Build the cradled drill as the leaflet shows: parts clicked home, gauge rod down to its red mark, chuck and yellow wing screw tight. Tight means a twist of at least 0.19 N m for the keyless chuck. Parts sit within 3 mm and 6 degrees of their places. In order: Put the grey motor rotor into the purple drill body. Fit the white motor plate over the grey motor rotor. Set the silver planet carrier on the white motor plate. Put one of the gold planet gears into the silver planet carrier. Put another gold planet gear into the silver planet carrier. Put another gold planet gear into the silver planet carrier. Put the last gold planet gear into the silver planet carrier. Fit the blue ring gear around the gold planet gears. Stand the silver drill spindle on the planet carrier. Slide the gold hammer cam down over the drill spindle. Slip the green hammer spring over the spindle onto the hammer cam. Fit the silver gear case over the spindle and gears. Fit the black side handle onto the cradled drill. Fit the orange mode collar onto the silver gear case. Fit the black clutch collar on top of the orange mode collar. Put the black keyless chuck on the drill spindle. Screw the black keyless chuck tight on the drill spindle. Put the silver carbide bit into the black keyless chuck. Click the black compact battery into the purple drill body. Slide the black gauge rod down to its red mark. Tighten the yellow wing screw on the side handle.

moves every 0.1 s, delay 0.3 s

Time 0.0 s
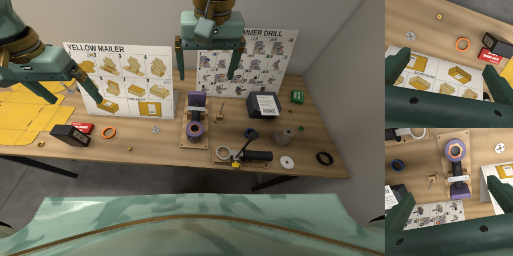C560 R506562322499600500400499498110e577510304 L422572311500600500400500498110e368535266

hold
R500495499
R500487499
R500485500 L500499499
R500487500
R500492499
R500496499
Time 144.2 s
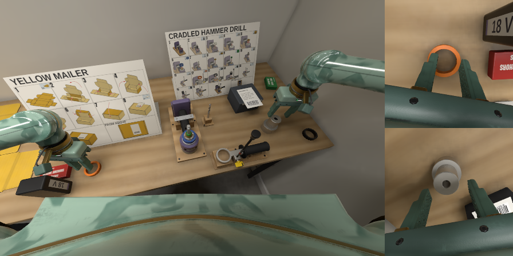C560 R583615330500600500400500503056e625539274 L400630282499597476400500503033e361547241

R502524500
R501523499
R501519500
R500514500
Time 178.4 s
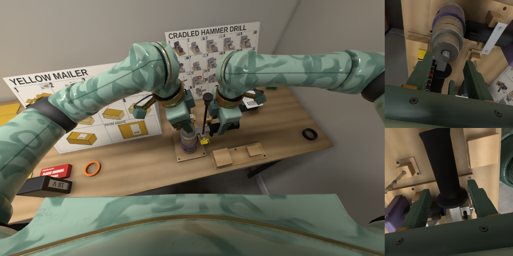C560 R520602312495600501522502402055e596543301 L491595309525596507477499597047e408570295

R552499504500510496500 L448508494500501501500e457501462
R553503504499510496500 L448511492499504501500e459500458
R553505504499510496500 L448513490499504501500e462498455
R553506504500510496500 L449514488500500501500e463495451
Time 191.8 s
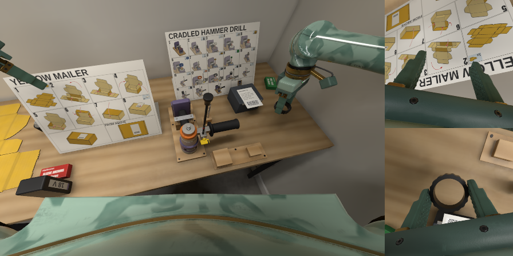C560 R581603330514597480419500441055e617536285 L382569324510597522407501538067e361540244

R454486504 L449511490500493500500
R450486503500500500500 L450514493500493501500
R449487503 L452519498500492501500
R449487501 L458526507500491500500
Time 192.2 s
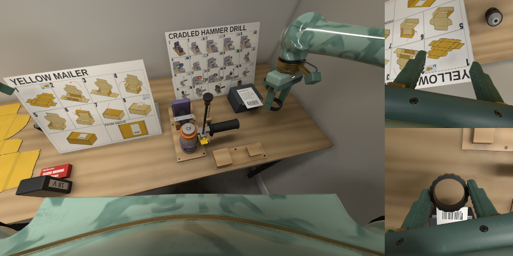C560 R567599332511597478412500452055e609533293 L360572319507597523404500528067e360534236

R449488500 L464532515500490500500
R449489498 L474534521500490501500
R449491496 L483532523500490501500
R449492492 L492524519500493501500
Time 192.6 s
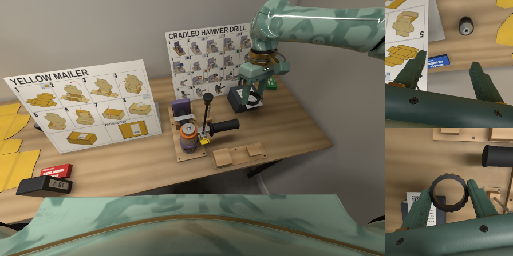C560 R545593332512597478412500452055e594528302 L340581320505597524401501516067e361539240

R449493489 L497515513500496501500
R451494485 L500506506
R453496480 L501501502
R456499474
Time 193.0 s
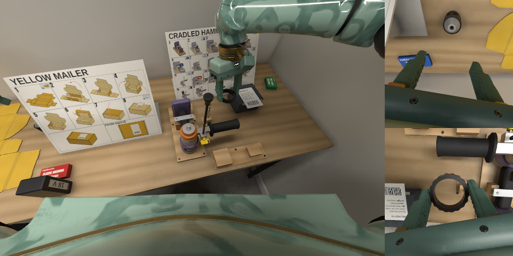C560 R522589330512597478412500452055e577524307 L333593328502597524400501504067e363547250

R461503468
R471507463
R482509462e490504501
R493510470e497505501
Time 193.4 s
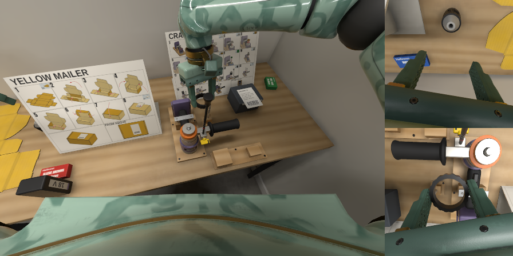C560 R502589320512597478412500452055e563523309 L333594329501597524400500504067e364548251

R499510482e500506501
R501511492e502507501
R501511497e501508501
R501508499e500507501
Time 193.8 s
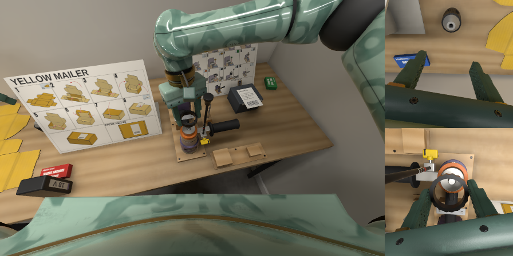C560 R495593306511597478412499452055e560524310 L333594329501597524400500504067e364548251

Re500502500
hold
hold
hold
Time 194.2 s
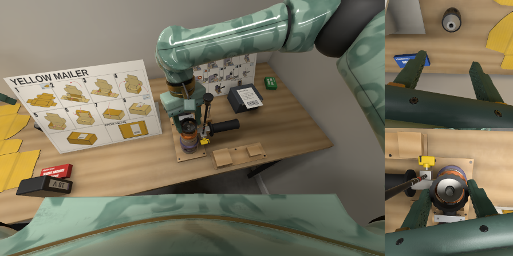C560 R495597305511597478412499453055e560527310 L333594329501597524400500504067e364548251

hold
R500501500501500499500
R500503499
R499504499501500500500
R500505500
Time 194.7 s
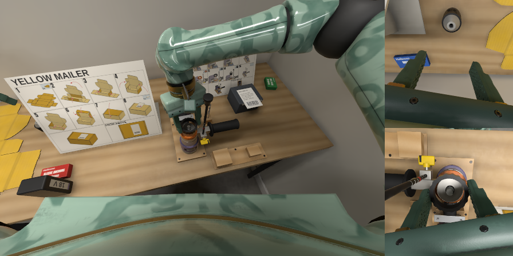C560 R495597305511597478412499452055e560527310 L333595329501597524400500504067e364548251

R500505500
R500505499
R500500499
hold
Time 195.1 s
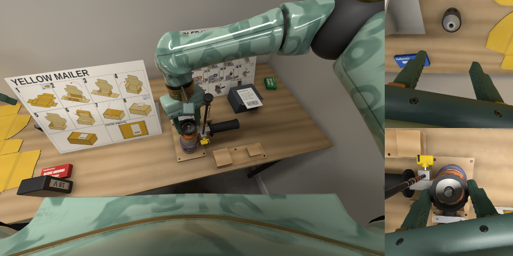C560 R495599305512597479412500452055e559528310 L333595329501597524400500504067e364548251

hold
hold
R500499500
hold
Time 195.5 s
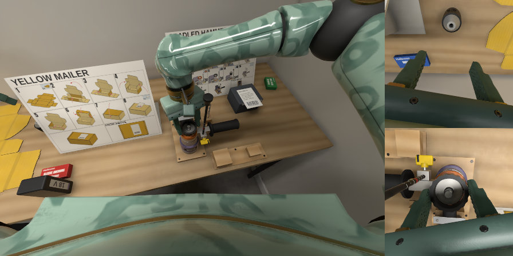C560 R495600305512597479412500453055e559528310 L333595329501597524400500504067e364548251

hold
R500500500
R500501500
R500503499
R500503499
R500503500
R500503500
R500503499
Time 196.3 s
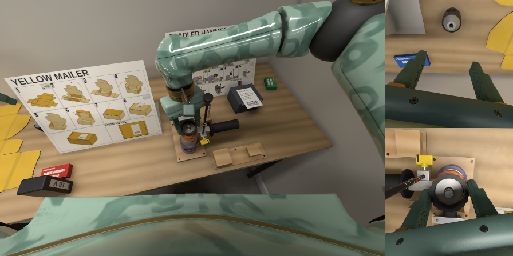C560 R495600305512597479412500453055e559529310 L333595329501597524400500504067e364548251

R500502499
R500502500
R500502500
R500503500
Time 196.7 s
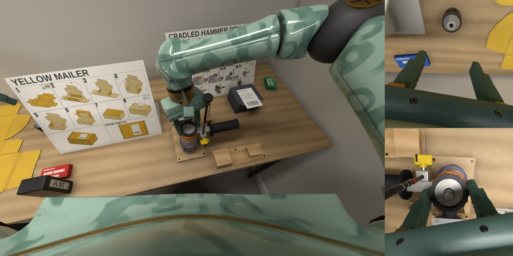C560 R495602305512597479412500453055e559530310 L333595329501597524400500504067e364548251

R500503500
R500502500
R500503500
hold
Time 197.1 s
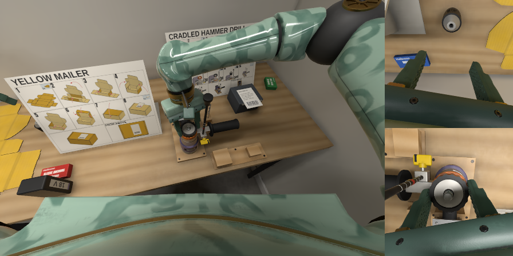C560 R495603305511597479412500452055e559531310 L333595329501597524400500504067e364548251

hold
R501502500
hold
R500502499
hold
R499502500
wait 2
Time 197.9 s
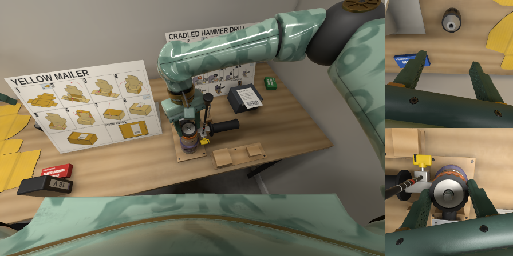C560 R495603305511597479412500452055e559531310 L333595329501597524400500504067e363548251

R500502501
R500502502
hold
R501502501
R502503501
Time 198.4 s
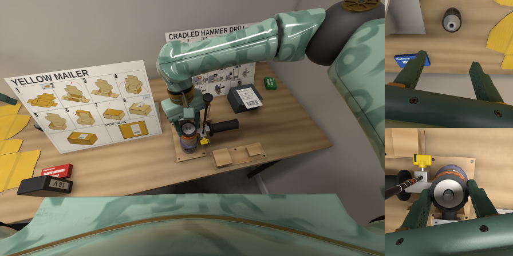C560 R495603305511597479412500452055e559531311 L333595329501597524400500504067e363548251

hold
R502502500
R502502499
hold
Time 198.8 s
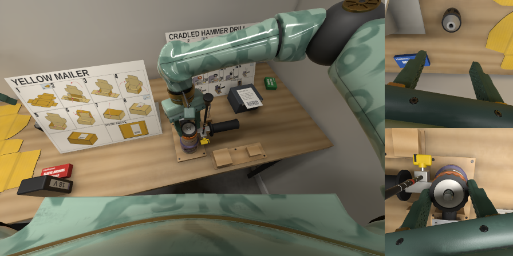C560 R495603305511597479412500452055e560531311 L333595329501597524400500504067e364548251

R501503498
hold
R500502498
R499502498
R498503498
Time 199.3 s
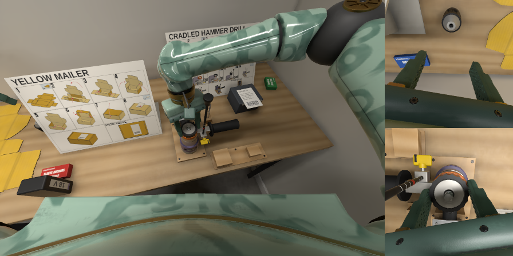C560 R495603305511597479412500453055e559531310 L333595329501597524400500504067e364548251

R498502499
R497502500
hold
R496502500
R496502502
hold
